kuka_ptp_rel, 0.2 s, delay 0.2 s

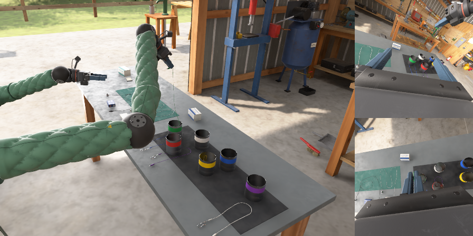R joints 89 23 -63 79 51 -92 -128, 1017 -81 406, 63 -5 -78, -9 -100 0, 5. L joints 48 54 -41 125 34 -38 -125, 798 186 314, 84 -54 -10, -50 -82 27, 110. Torso joints 656. Camera 169 -1083 833, 59 65 -48, 75 -66 3

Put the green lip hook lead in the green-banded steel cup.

R: PTP_REL {A1 -1.37, A2 0.69, A3 -0.35, A4 0.61, A5 -0.65, A6 1.15, A7 0.24}
R: GRIP(0.0)
